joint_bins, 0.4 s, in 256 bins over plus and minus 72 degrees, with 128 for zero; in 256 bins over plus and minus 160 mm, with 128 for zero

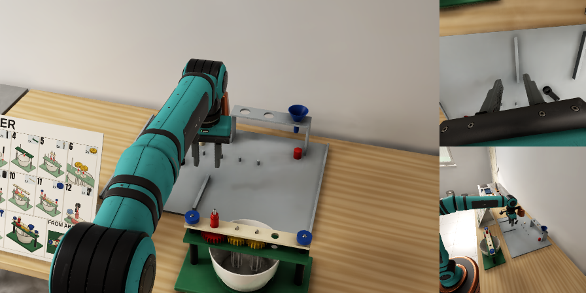R joints -7 5 94 0 82 -6, 702 77 967, 0 -1 -100, -22 98 -1, 39. Base. Camera -219 -282 1801, 74 26 -62, 33 -94 0

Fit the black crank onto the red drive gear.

121 136 121 128 126 86 90 128 128 128
